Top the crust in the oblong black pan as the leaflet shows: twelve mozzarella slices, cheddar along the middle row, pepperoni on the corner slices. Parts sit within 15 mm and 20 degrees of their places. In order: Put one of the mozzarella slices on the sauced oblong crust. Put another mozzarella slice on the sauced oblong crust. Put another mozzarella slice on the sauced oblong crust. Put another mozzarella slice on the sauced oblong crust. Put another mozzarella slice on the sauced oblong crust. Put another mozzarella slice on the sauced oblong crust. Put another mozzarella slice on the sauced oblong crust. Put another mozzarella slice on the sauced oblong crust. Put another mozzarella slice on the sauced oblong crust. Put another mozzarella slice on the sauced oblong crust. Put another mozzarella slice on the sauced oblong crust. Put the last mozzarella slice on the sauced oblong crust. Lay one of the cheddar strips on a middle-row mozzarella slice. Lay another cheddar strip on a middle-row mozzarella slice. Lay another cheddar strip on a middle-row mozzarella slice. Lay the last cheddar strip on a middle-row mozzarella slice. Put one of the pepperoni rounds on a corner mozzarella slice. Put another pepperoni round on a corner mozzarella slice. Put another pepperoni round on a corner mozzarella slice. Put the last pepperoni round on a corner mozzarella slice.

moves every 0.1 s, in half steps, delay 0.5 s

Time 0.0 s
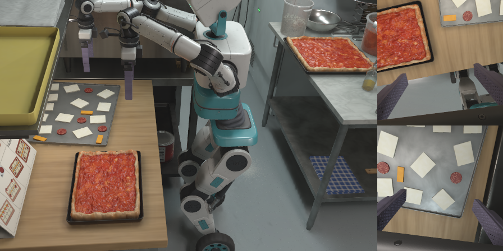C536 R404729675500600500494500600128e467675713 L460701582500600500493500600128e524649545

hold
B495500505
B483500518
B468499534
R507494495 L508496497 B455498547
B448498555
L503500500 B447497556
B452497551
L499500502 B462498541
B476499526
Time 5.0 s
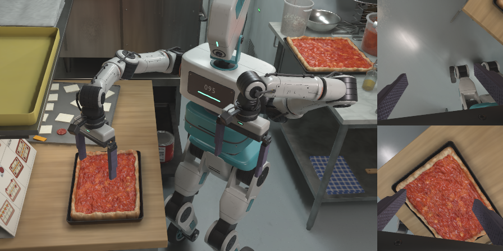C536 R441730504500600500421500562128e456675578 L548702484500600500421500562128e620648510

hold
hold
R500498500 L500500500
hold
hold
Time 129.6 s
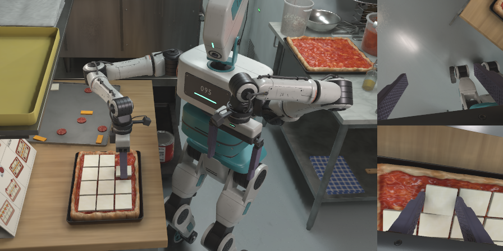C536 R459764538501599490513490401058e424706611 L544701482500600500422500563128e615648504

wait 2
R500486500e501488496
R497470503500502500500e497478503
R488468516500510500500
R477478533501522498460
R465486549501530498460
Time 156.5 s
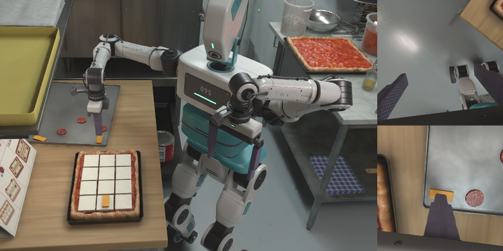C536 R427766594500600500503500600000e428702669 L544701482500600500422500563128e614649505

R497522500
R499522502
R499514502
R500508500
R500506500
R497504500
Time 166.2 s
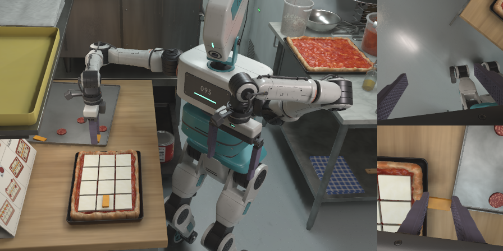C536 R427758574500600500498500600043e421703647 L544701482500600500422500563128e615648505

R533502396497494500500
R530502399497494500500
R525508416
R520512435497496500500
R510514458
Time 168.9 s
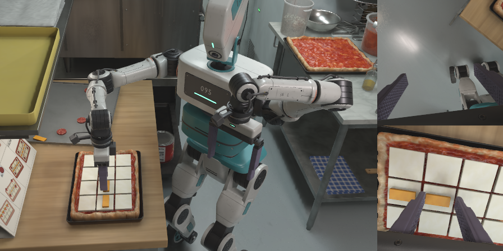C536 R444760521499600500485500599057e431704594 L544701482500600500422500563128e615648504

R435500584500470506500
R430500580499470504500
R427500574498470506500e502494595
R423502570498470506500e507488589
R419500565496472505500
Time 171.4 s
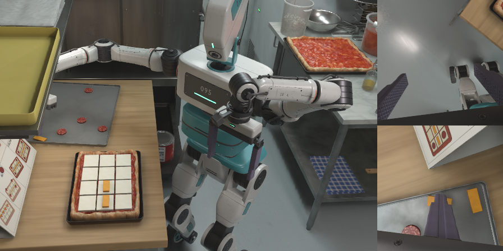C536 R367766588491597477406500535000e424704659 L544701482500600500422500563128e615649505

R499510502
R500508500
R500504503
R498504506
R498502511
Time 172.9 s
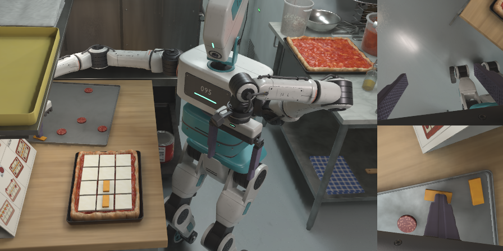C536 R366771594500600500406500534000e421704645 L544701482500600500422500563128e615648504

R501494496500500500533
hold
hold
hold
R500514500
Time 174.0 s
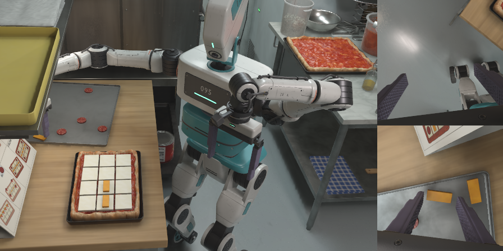C536 R366768592500600500406500534063e421704644 L544701482500600500422500563128e615648505

R500500500500500500497
hold
R500500500500500500497
hold
hold
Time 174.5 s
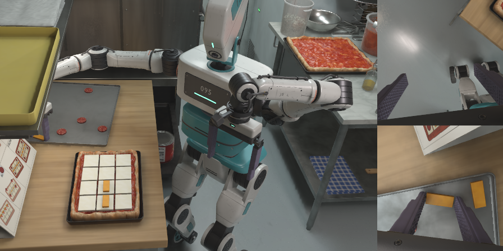C536 R367773592500600500406500533057e421705644 L544701482500600500422500563128e615648505

R500500500500500500497
hold
hold
R500502500500500500497
hold
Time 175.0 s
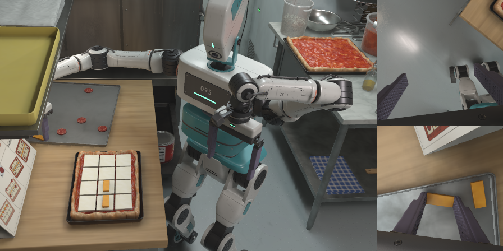C536 R367773592500600500406500533051e421705644 L544701482500600500422500563128e615648505

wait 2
R500500500500500500497
R500500500500500500496
R498500499500500500509
R498500499500500500497
R500500500
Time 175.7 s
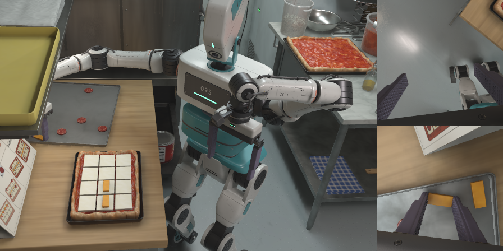C536 R367773592500600500406500533047e421705644 L544701482500600500422500563128e615648505

hold
R500500500500500500509
hold
hold
hold
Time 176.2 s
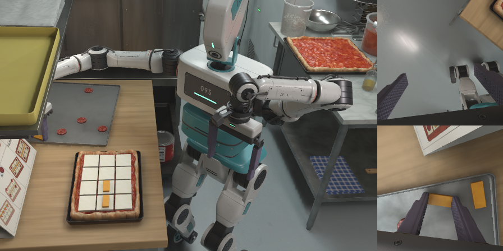C536 R367773592500600500406500533045e421705644 L544701482500600500422500563128e615648505

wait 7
R500484500
R504468501500502500500
R523460507500508500500
R546460514500516500500
R572468521500522500500
R594478523500526497500
R605484520500528497500
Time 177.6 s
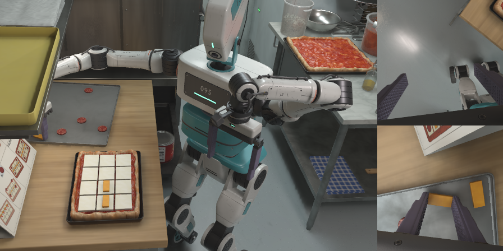C536 R367771592500600500406500533045e421705644 L544701482500600500422500563128e615648505

R607486514500528497500
R608490504501528496500
R607492496501528496500
R607492484500526497500
R603492473500526497500
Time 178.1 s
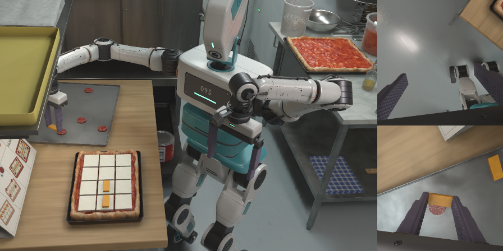C536 R384762597498600500414498550045e424702659 L544701482500600500422500563128e615648504

R598494458500528497500e485496471
R590496443500528497500e477496448
R580496429500528497500
R570500420500528497500
R558500410498526499500
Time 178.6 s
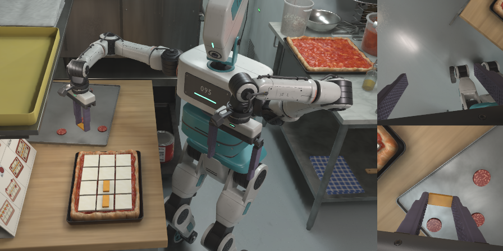C536 R413759596498600500430499571045e428701669 L544701482500600500422500563128e615648504

R546500405498526499500
R534500400498528499500
R527500396497528500500
R520502395497528500500e509498399
R513504397497526500500e516496403
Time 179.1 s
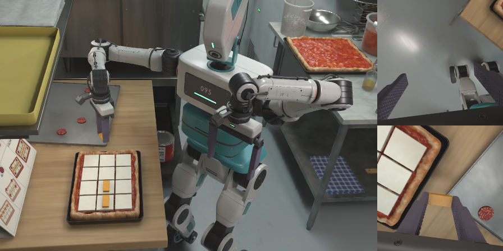C536 R435758577500600501451499587045e422701653 L544701482500600500422500563128e615648504

R507508413499522502500e517500422
R503512433499518502500e517504441
R500514457497512500500e509504471
R500514479497506500500
R499508492
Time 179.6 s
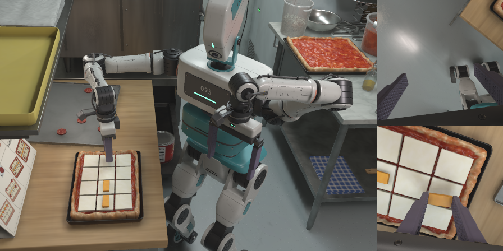C536 R443758549501600501475499597045e421702622 L544701482500600500422500563128e615648505

hold
hold
hold
R499508502
R499514502500500500512
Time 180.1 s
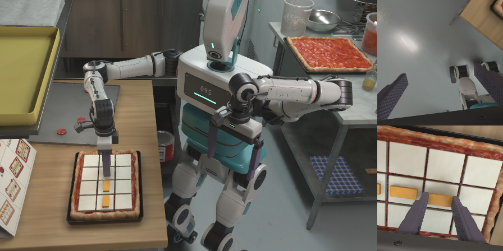C536 R444762536500600500487500599045e425703608 L544701482500600500422500563128e615649505

R499512502
R499506502
R500504500
hold
hold
hold
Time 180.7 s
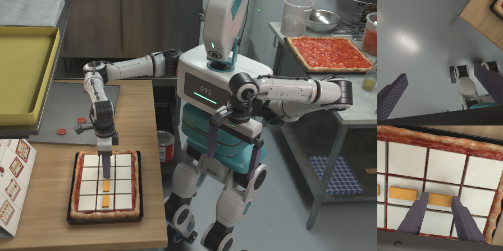C536 R444763536500600500487500599045e425704608 L544701482500600500422500563128e615649505

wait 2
R500484500
R498470506
R488470529499502502500
R475480556500502503460
R464490578500502503460
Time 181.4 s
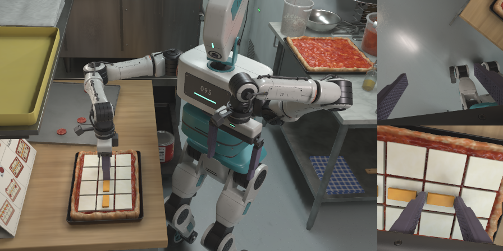C536 R444764536500600500487500599057e425704608 L544701482500600500422500563128e615649505

R455496591499502504460
R447500594499502504500
R441500592502502504460e495490600
R435500587503502503471
R431500583502502504500
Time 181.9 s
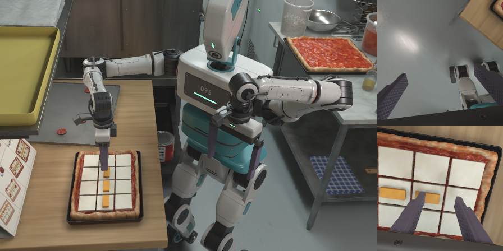C536 R440758545499600500488500599057e423702614 L544701482500600500422500563128e615649505

R426508579502502504500
R420512571502502504500
R414520563502502504500
R412528556500502506500
R407528549500502506500
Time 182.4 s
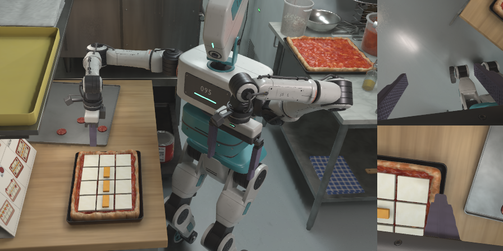C536 R424758570495600499490501599000e420701642 L544701482500600500422500563128e615649505

R404522543500502506500
R398512535500504506500
R395504526500504506500
R394500519499502507500e490496475
R392500512e486492461
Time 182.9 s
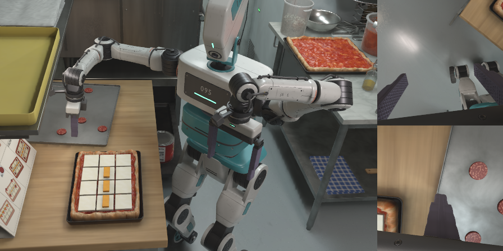C536 R401763588491600499492500600000e424702660 L544701482500600500422500563128e615649504

R391498503499502507500e484498446
R394500497
R409500495500502506500
R427498492500502506500
R453498490
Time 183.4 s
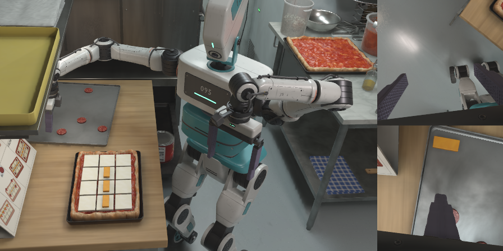C536 R373766596487599499494500600000e424702660 L544701482500600500422500563128e615648505

R473500492499500504500
R486500495
hold
hold
R500500497
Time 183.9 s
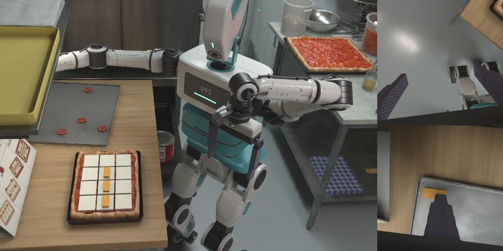C536 R349766596485599499496500600000e420702642 L544701482500600500422500563128e615648505

hold
R501502498
R503512500
R503522500502502501500
R503522500
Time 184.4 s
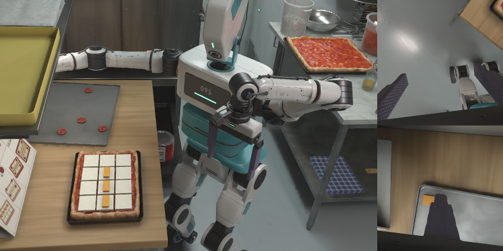C536 R346766595483599499496500600000e420702638 L544701482500600500422500563128e615648504

R500516500
R500510500
R500508500
R500506503
R499504507
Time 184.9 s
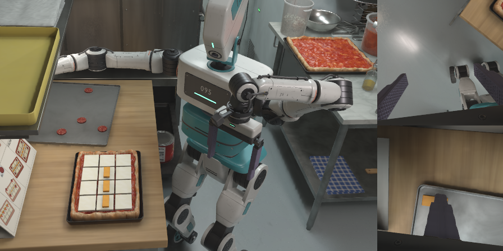C536 R347769595482598500496499600000e420703638 L544701482500600500422500563128e615648504

R501504511
R500504516
R500504518
R500504521
R500504521
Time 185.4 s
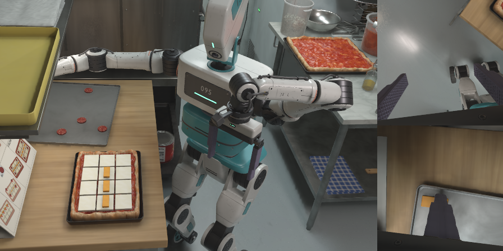C536 R347771595482598499496500600000e420704639 L544701482500600500422500563128e615648504

R499504520
R500504516
R501504514
R499504513
R498502511
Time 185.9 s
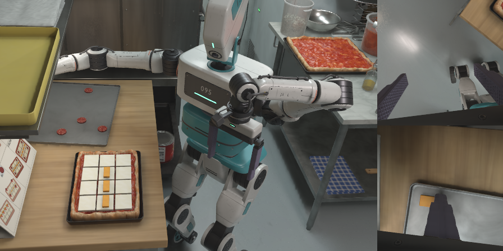C536 R347771599482598500496500600000e420704642 L544701482500600500422500563128e615648504

R499496507
R500490500500498500540
R503482479500498500540
R505478464500500500540
R504484471500500500540
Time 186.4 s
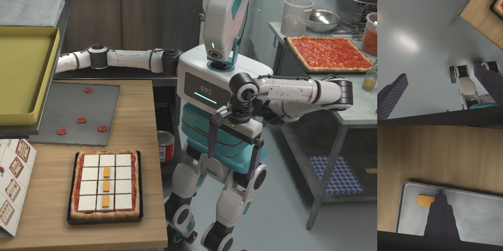C536 R347771603482598500496500600000e421704645 L544701482500600500422500563128e615648504

R502494491500500500540
R500500500500500500524
hold
hold
R500512500500500500497
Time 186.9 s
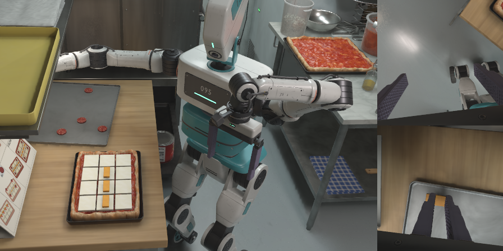C536 R347767599482598500496500600030e421703643 L544701482500600500422500563128e615648505

R500524503
R500524503
R500518500
R500512500
R500508500500502500497
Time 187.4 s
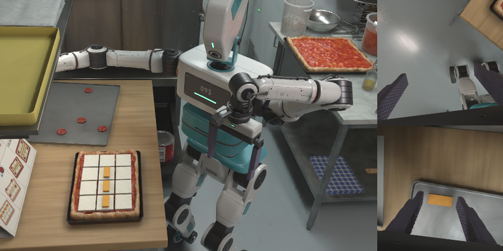C536 R347767599482598500496499600064e420703642 L544701482500600500422500563128e615648505

hold
R500500500500500500497
hold
R500500500500500500497
hold
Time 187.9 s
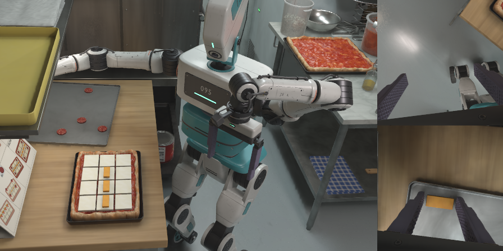C536 R347772599483598500496499600058e421705643 L544701482500600500422500563128e615648504

R500500500500500500497
hold
hold
R500500500500500500497
hold
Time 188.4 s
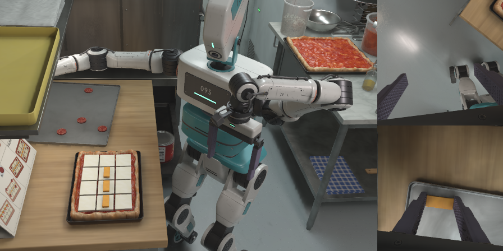C536 R347773599483598500497499600052e421705642 L544701482500600500422500563128e615648504

hold
R500500500500500500497
hold
hold
hold
R500486500
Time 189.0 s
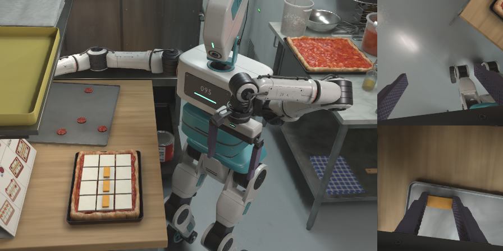C536 R348773599483598500496499600048e421705642 L544701482500600500422500563128e615648504

R504470501
R528468501
R557476499500498500500e510488559
R581486499e515488571
R597494495498498499500
R607500490
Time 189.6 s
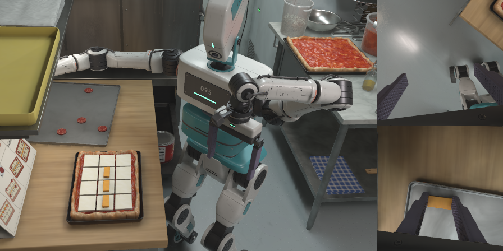C536 R348771599483598500496499600046e421705643 L544701482500600500422500563128e615648504

R607500484500498497500
R605500477500496497500
R603500473
R600496468501498498500
R598488461
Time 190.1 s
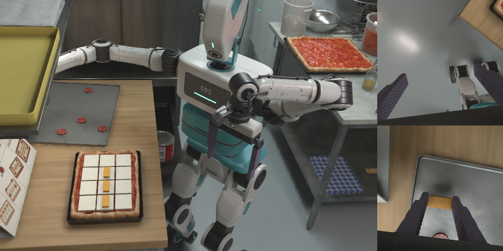C536 R364766598481598499495500600046e424702657 L544701482500600500422500563128e615648504

R596480457500498497500
R593474451500496497500e485492463
R588474444
R585478439500498497500
R582488436500498497500
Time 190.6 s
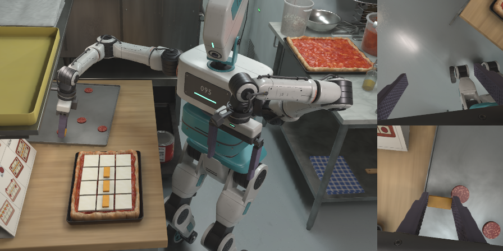C536 R392765592481598499493500600046e426702665 L544701482500600500422500563128e615648504

R580496432
R577500427500496500500
R570502426
R557508435e502502419
R542512449498498499500e504502440
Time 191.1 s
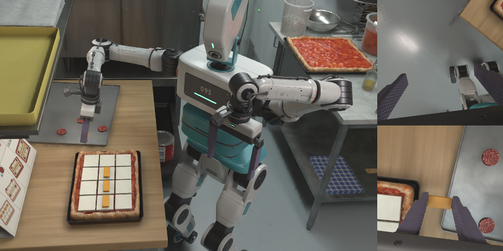C536 R417759578482598499491500600046e422701653 L544701482500600500422500563128e614649505

R526512467e503504466
R514512481
R505506491
hold
hold
